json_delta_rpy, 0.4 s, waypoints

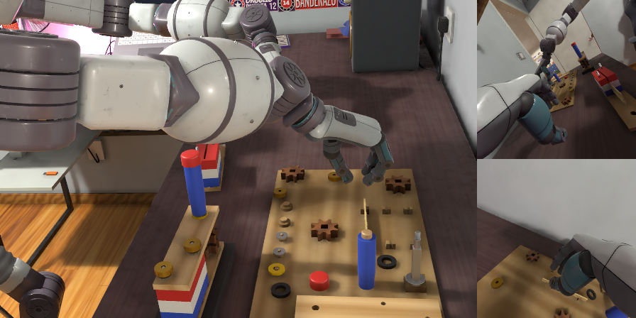R 855 -146 103, 11 24 -97, 99 -14 8, 15, tips 21 40 153, 34 76 155, 9 76 154. L 728 206 99, 8 -42 -90, -15 89 -43, 60, tips 21 -18 154, 30 -99 155, 6 -99 154. Base. Camera 666 -1069 634, -2 89 -46, 100 -2 -10

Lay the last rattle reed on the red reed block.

{"right": {"position": {"x": 10.8, "y": -6.5, "z": -36.7}, "rotation": {"roll": 0.5, "pitch": -0.5, "yaw": -3.8}, "thumb": {"thumb_x": 0.2, "thumb_y": -0.5, "thumb_z": -0.7}, "index": {"index_x": -0.2, "index_y": -0.8, "index_z": -0.3}, "middle": {"middle_x": -0.4, "middle_y": 0.0, "middle_z": 0.4}}, "left": {"position": {"x": 0.1, "y": 0.1, "z": -0.7}, "thumb": {"thumb_x": 0.0, "thumb_y": 0.5, "thumb_z": 0.0}, "index": {"index_x": 0.0, "index_y": -0.1, "index_z": 0.0}, "middle": {"middle_x": 0.0, "middle_y": 0.4, "middle_z": 0.0}}, "base": {"forward": 0.2, "left": -0.3, "turn_left": 0.0}}
